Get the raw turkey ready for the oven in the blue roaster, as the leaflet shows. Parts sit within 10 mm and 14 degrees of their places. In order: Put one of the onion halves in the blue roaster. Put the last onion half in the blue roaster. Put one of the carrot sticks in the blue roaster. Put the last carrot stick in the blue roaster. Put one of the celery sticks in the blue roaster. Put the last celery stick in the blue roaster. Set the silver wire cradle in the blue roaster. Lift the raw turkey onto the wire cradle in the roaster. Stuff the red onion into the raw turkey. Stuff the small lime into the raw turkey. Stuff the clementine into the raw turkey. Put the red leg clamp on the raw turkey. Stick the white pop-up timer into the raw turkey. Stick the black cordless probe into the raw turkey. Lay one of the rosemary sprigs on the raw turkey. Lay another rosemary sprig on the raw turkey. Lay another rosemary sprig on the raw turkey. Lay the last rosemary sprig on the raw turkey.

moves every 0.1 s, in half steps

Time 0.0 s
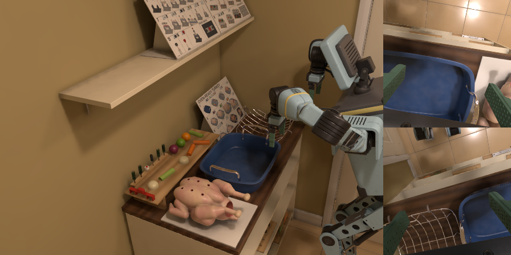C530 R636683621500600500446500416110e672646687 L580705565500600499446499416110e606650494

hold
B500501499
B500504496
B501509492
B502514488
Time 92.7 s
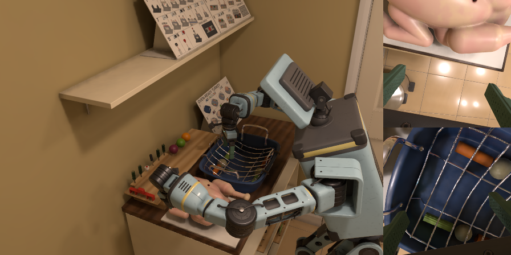C530 R528735591494600495483504599110e583691652 L477737497529594520586484451110e525700445

R469496457496462497500 L480512536
R469496457496462495500 L490506516502498499500
R469496459497464495500 L496502506
R469496459498464496500
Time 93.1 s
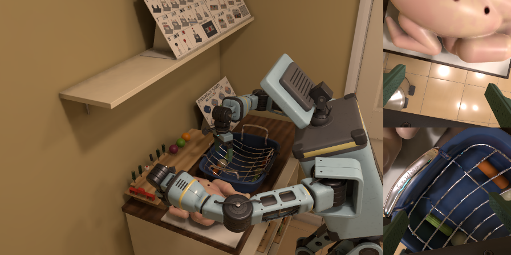C530 R521734581500600492454508588110e575691643 L474739503530593522586484452110e523701451

R469494459496464497500
R469494459496464495500
R469496459496462495500
R469496459496462497500
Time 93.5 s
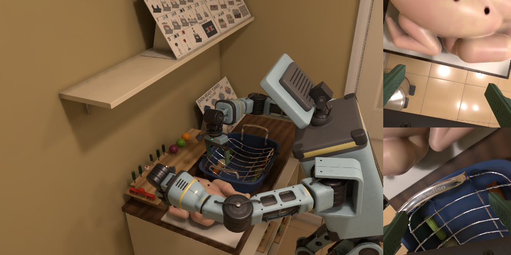C530 R514733572506599490431512572110e568691632 L474739503529593522586484452110e523701451

R468496462496464497500
R472496465496468497500
R476496469496472497500
R483496477499478498500
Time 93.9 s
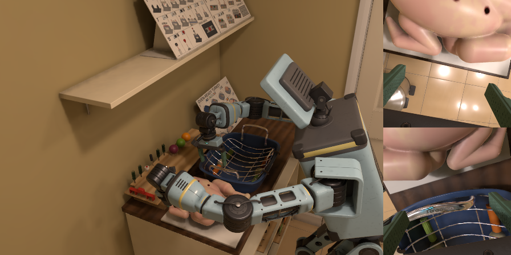C530 R509732565511599489417515554110e563691620 L474739503529593522586484452110e523701451

R488498484499486498500
R494500492500492500500
hold
hold
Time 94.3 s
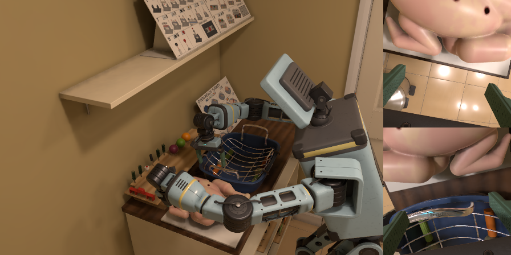C530 R508732563512599490414515549110e561690616 L474739503529593522586484452110e523701451

hold
hold
Re500488500
Re503472501
R498498501e504460500
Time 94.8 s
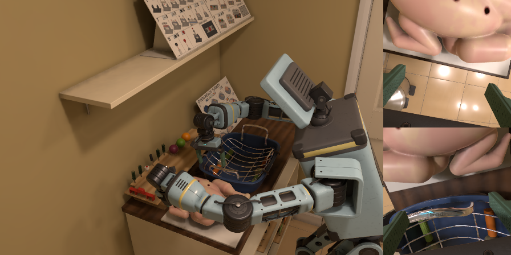C530 R508732563512599490415515550110e562687616 L474739503529593522586484452110e523701451

Re505456497
Re506454495
Re508456494
Re506460490
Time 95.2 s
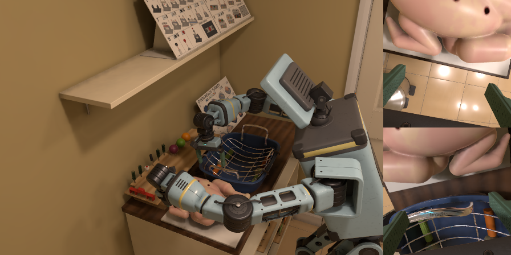C530 R507732563512599490415515550110e563678615 L474739503529593522586484452110e523701451

Re508458489
R500500500e507462486 Le498502501
Re505472487
R499496498498500501500
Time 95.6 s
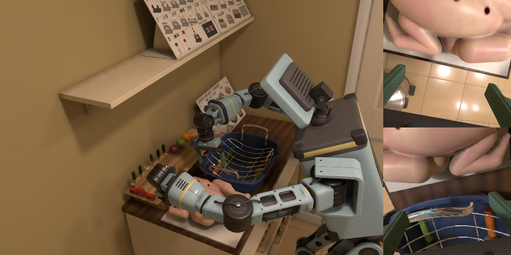C530 R507732563512599490415515550110e564670613 L474739503529593522586484452110e523701451

R500500500
hold
hold
R500512500 L500512500
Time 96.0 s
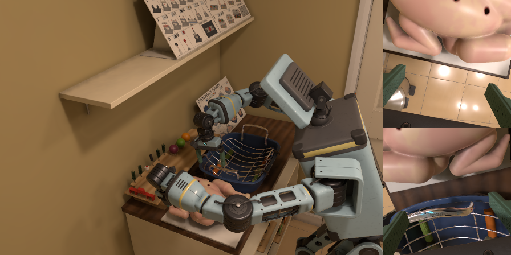C530 R507732563512599490415516550110e565670613 L474739503529593522586484452110e523701451

R500526500 L500526500
R500546500 L500546500
R500558500 L500558500
R501564502 L502566504
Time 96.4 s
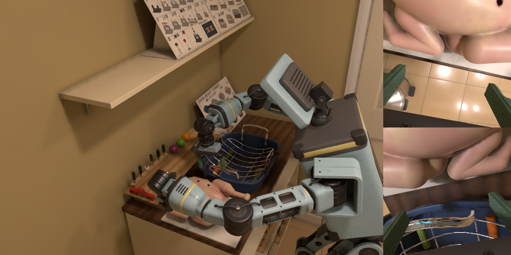C530 R507740563512599490415516550110e563674613 L474748503530593522586484452110e524705451

R501562502 L503562507
R501562502 L504560509
R501558502 L504558509
R503546501 L505546506
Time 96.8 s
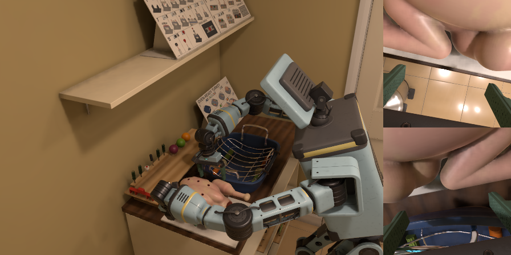C530 R508754564512599490415516550110e562681614 L475761505530593522586484452110e524711452

R500532500 L505532506
R497516495496502502500 L504516509
R492504488494504505500 L507508514
R492500488492504506500 L507502514
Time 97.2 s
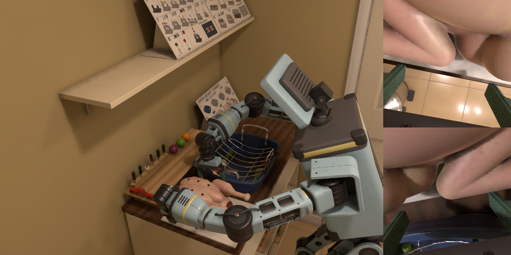C530 R507758563510599487415515551110e562684614 L476765507529593522586484452110e525713452

R495500489494504505500 L508502512
hold
L501500502
L500500500
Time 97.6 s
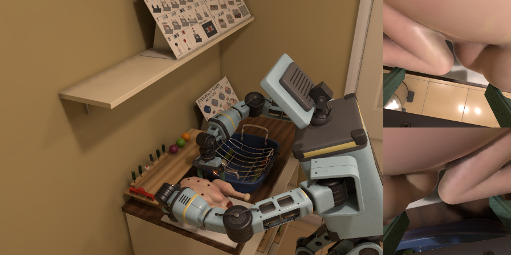C530 R506758561508598484416515552110e562684615 L477766508529593522586484452110e525714452

hold
R499500498
R497500495 L502500504
R495502489 L504498509
R494502487 L506498513
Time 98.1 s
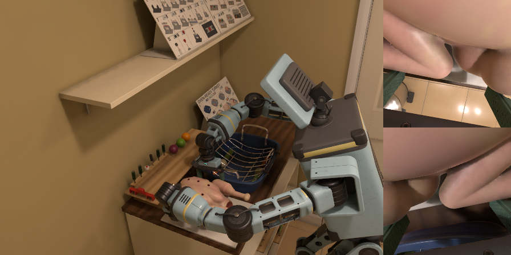C530 R505758560508598484416515552110e561684614 L478765509529593522586484452109e525714452

R494502487 L509498514
R490502485 L510498515
R488504479 L510498522
R488504475496498502500 L513496527
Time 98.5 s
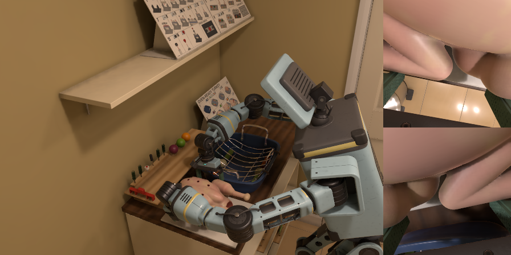C530 R505758560509599486416515552110e561685612 L478765509528594521588484454110e525714452

R486504471 L515494531
R489504472 L515494531
R489500472 L514492529
R488496470 L512486530
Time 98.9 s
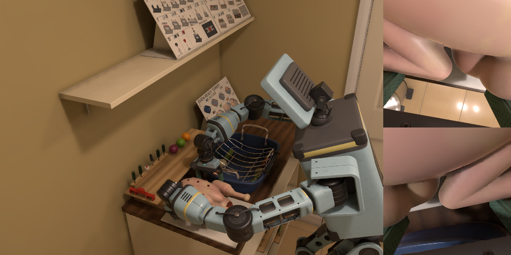C530 R504758559510599487416515552110e560685610 L479765510528594520588484454109e525713452

R487490468 L513480532
R487482468 L513470532
R486472467 L514462533
R488462466 L517452536
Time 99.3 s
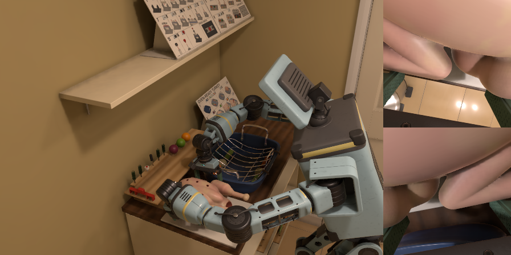C530 R503757559510599488415515551110e560685610 L478764510528594519588483455110e525713452

R493454468 L521444539
R495456467 L522446541
R495462467 L522452541
R493468466 L520458542
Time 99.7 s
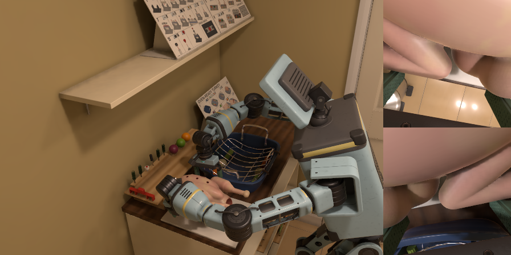C530 R503753559509599488415514551110e561683610 L478760510527594519588483456110e524711451

R493472466 L520462542
R494476465 L522466541
L522468541
R494478465
hold
L520468542
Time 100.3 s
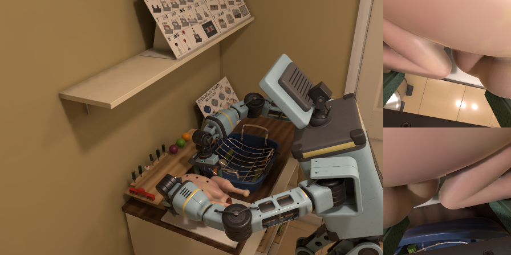C530 R503752559509599488415514551110e561682610 L478759510527594519588483456110e524710451

R493470466490500503500 L522460541512506497500
R492460469490498503500 L523450540512502497500
R492446469490496503500 L525436539512500497500
R490436469490494503500 L528426540512498497500
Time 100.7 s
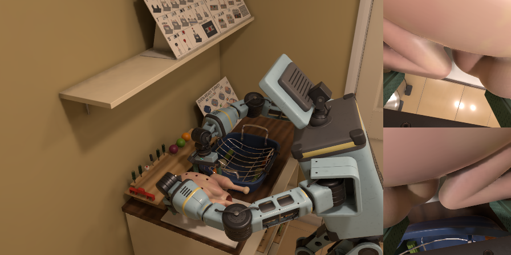C530 R502748560510599488414515549110e561681609 L479755510527594519589483458110e524709450

R487426468491490504500 L527414538511494499500
R487418468491488504500 L529406537511492499500
R489418468488488503500 L529406537513492498500
R490420469488486503500 L532408538513490498500
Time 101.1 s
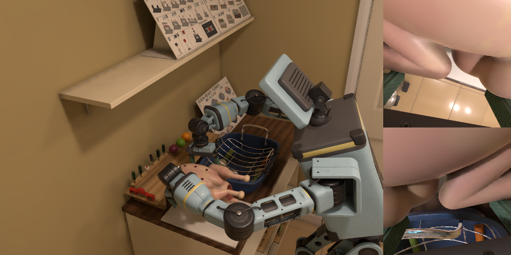C530 R500736561510599489410514541110e561677607 L481743509525594522593484466110e525705447

R491424471490484503500 L534412539511488499500
R495428471490484503500 L533416542511488499500
R498440472489484501500 L534426544511488499500
R499450474489484501500 L535436545511488499500
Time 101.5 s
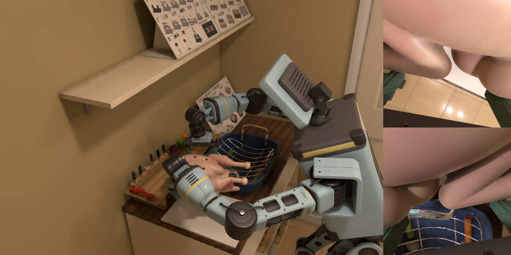C530 R498726563511599490406514532110e562674604 L484733510522595524596484476110e526701443

R501460475489484501500 L533446546511488499500
R505464473489486501500 L531450547511490499500
R508466474489486501500 L531454547511490499500
R508468474489484501500 L534456548512488501500
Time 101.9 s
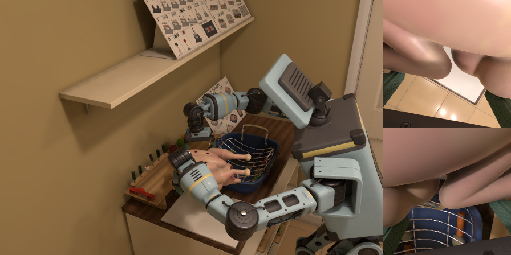C530 R497721567512599491403514522110e562673603 L489728512519595525598484486110e526699442

R508474474489484501500 L532460549512488501500
R509476473491484500500 L531464547511488499500
R509478473490484498500 L530466548511488499500
R511478472490484498500 L530466548511488499500
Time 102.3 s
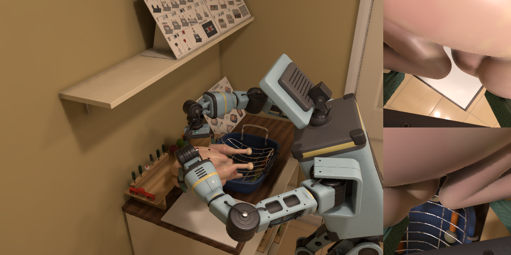C530 R496719571513599492402514513110e562673603 L493726515516595527599484495110e527699440

R514478473490484498500 L530466548512488501500
R513478472490482498500 L531466547512486501500
R514478473490482498500 L530466550512486501500
R516478473490482498500 L528466549512486501500
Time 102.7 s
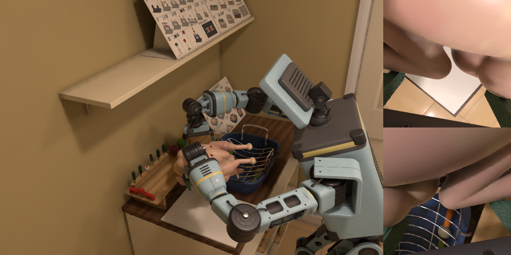C530 R496719574513599493401514504110e562673604 L498726519514595528599485504110e527699439

R514478473490480498500 L528466549512486501500
R514478473490478498500 L528466549512484501500
R516480473489478496500 L530466550512482501500
R518480473489478496500 L530466550511482499500
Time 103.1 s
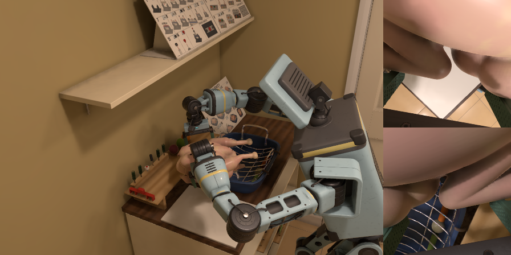C530 R496718578514599494401513494110e562673605 L504725523510595530598485514110e527699439

R521478474489478496500 L529466551512482501500
R518478473491476495500 L527466551512482501500
R521476474491476495500 L529466551512480501500
R523478474491474495500 L529464551510478502500
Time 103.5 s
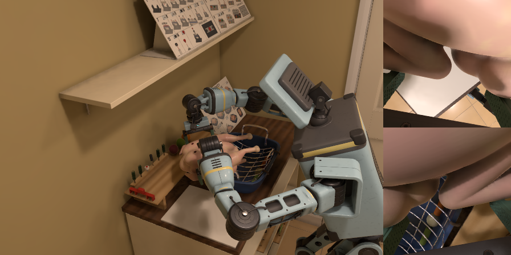C530 R496717582514599496402514483110e562673607 L510724528507595531596485524110e527699441

R523476474491472495500 L529464555510478502500
R524476475491472495500 L529464555512476501500
R525478473490472494500 L525466552512478501500
R524480471490474494500 L518466547512480501500
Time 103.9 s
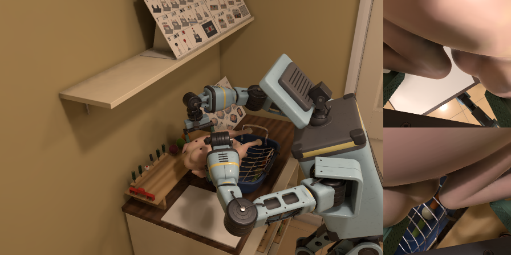C530 R497716586515599498405513471110e563672609 L518723534503595531592486536110e525697444

R525478468491478495500 L511468541512482503500
R524478466491482495500 L504468536512486503500
R521480461492484493500 L497468530
R520482459
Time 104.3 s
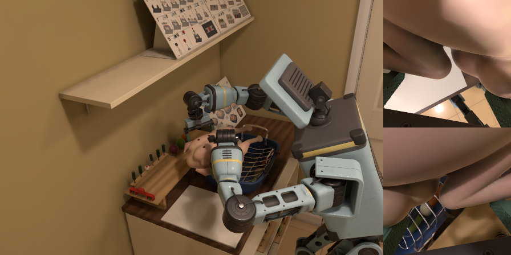C530 R497715587515599499407513466110e563672610 L521722537501595531590486541110e525696446

hold
L489470523511494504500
hold
L490470525
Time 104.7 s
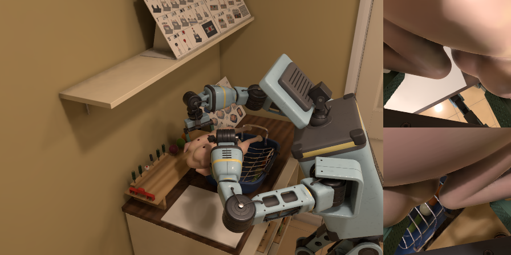C530 R497715587515599499407513465110e563672609 L521722537501595531590486542110e524696447

R523480460493486495500 L496472529512490503500
R523482465493484495500 L502472532512486503500
R526484470490480494500 L508470540511482504500
R527484474490476494500 L516470548510478502500
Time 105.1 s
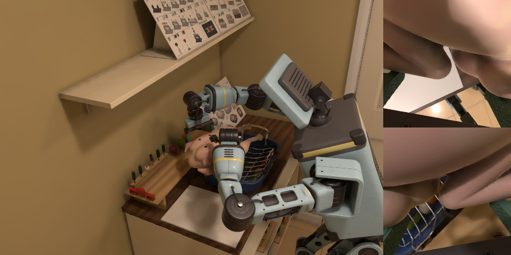C530 R497715588515599499409513461110e564672611 L524722539499595531588486546110e524696448

R529484477492474493500 L520472555510476502500
R529482477492472493500 L522472556511474504500
R532482478492472493500 L523470558511472504500
R534482477492470493500 L523470558511472504500
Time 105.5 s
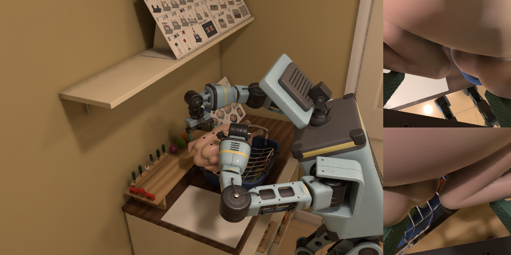C530 R499716591515599501415513449110e565671614 L532722546495595530581486558110e522693457

R535482481494472492500 L521472559511472504500
R537482480494472492500 L519472558511472504500
R538482482494472492500 L516472557511472504500
R538484482493470490500 L514472558509472505500
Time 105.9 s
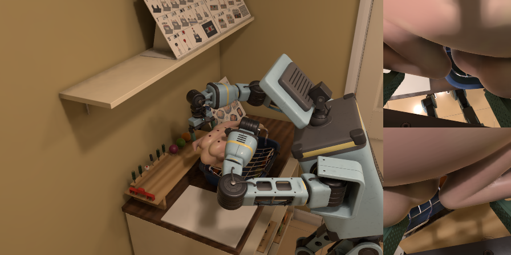C530 R501716594514599503423513437110e566671619 L541722554490595529571487569110e521690468

R540486486493470490500 L513474560509472505500
R543488488495470489500 L514476562509472505500
R547494497495472489500 L517480567508472503500
R553500504494472487500 L517486572508474503500
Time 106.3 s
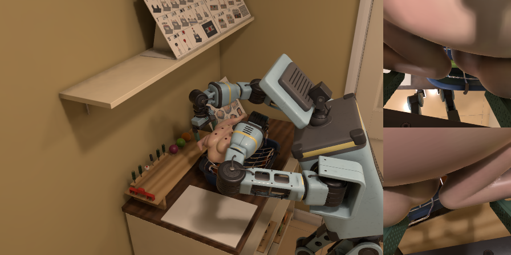C530 R504717598514599504434512426110e569671625 L550723564486596526560487579110e522687483

R554506512494474487500 L515492573508476503500
R555512514495476485500 L509496571508478503500
R554514516495478485500 L509498569507480501500
R552518517495480485500 L504502564507482501500
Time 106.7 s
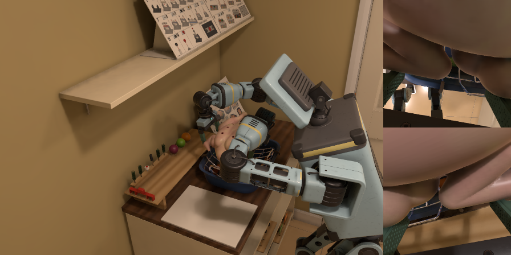C530 R510723606516599504442513419110e573674634 L559727577486596523551487585110e526687499

R552522517495482485500 L501508562505482502500
R549528514495484485500 L497514555505484502500
R544534508495486485500 L490520545505486502500
R538538500495488485500 L482524533505488502500
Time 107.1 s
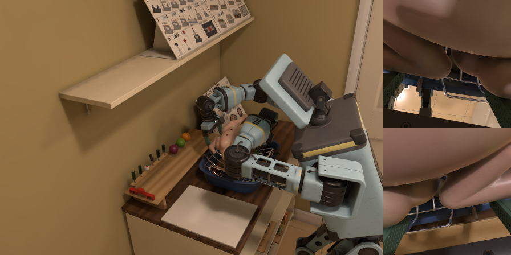C530 R514733613519598503447513416110e576679641 L565735587488597520546488588110e530691510

R534538493 L475528521
R532538487496490487500 L472528516506490504500
R530536484496490487500 L470528512506490504500
R528534484496490487500 L468526513506490504500
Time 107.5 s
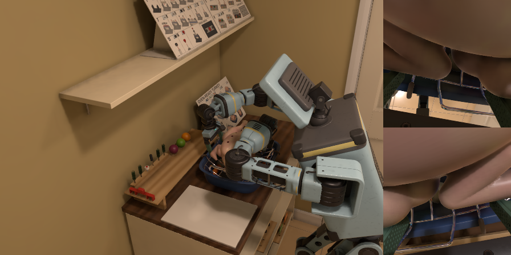C530 R515744614522598501448513415110e576685643 L567745588490598519545488588110e531697512

R526524485496492487500 L465516510506492504500
R526510485 L464504508
R527496483 L464492508
R526488481497490488500
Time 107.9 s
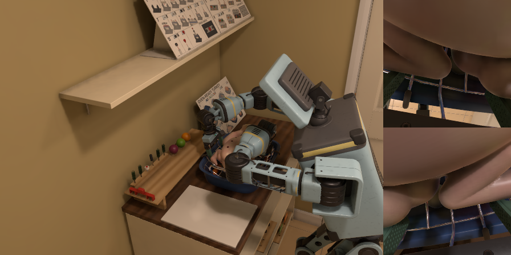C530 R515751615523597501448513416110e575688643 L567751589491598518546488588110e531701512

hold
hold
L465482510
R526490485 L464488513
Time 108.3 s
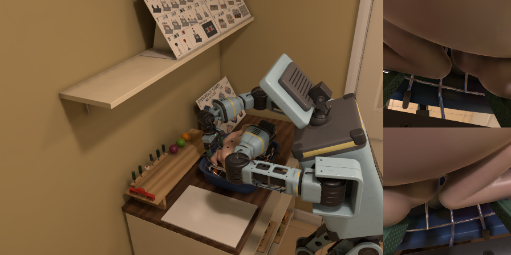C530 R515751615523597500448513415110e575689643 L567751589491598518545487588110e531701512

R523498489499492489500 L462496514
R522506490 L460502514509492505500
R521508488 L460506513
R524510484 L461506512
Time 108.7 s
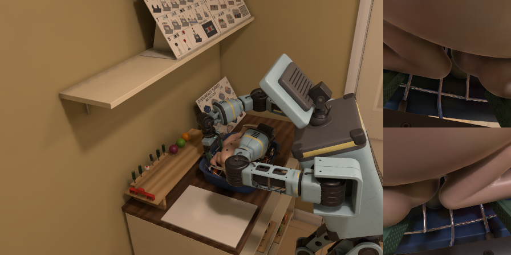C530 R515756616523597501448514416110e574691642 L566756590493598519546486588110e531703512

R525508483 L463506511
R527506483 L463504511
R527502483 L463498511
R527502483497492488500 L463498511
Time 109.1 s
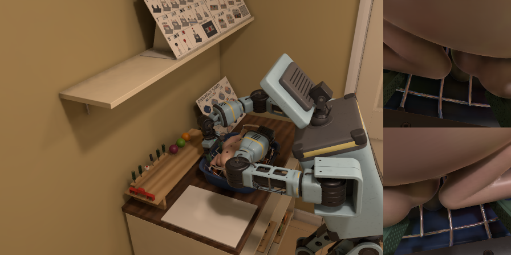C530 R515759616523597502448514416110e574693642 L566759590492598520545486588110e532705512

hold
hold
R521502488 L469498506
R515502490 L475496503
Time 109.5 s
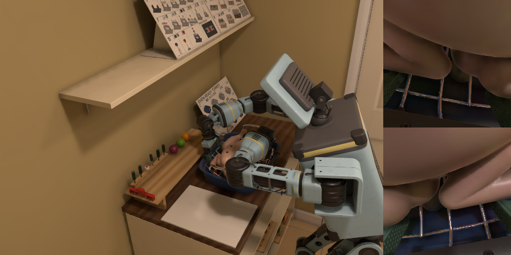C530 R515759616525597501448514415110e574693641 L566759590491597520545486588110e531705512

R511500495 L484496499
R504498498 L489496496
R499496503 L497494493
R495490504 L500486491
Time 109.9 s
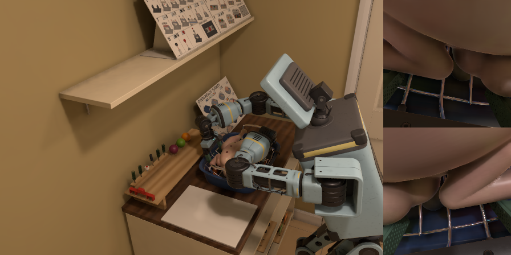C530 R514759616527596501450515415110e572694639 L566758589490597521544485588110e531705511

R491476504 L503468492
R489460505 L507450492
R486440507 L512428492501500502500
R486424507 L513414494500504500500
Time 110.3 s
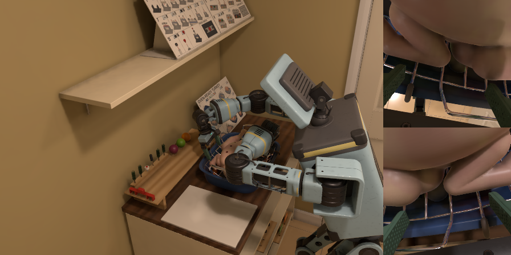C530 R511749618528596501452515414110e571691637 L568746587488597522544485589110e531700511

R487414506 L513410496499518498500
R492410506 L508412498500528500500
R495412503 L504420498500532500500
R498420501 L502434499500530500500
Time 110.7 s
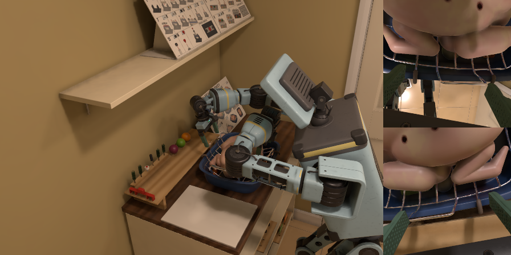C530 R510730618528596501452515414110e570683634 L570729587494597524560485578110e531691511

R500440500 L502452499500522500500
R500460500 L500468500500514500500
R500482500 L501484502
hold
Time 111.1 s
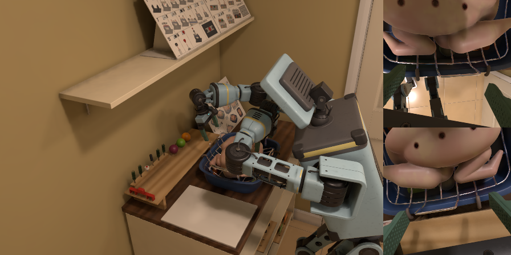C530 R510723618528596501452515414110e570678632 L570723587496597524567485573110e531688511

hold
hold
B500500498
B500499491
B500499480
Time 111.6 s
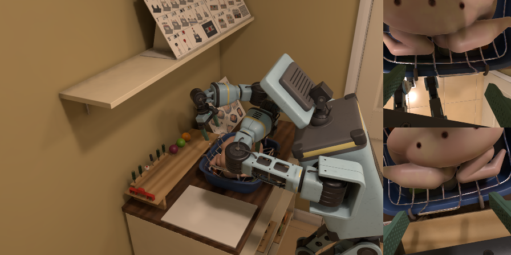C530 R511723621528596501450515415110e571678633 L571723588496597524568485572110e531688512

B500499469
B501498459
B501497450
B501497442
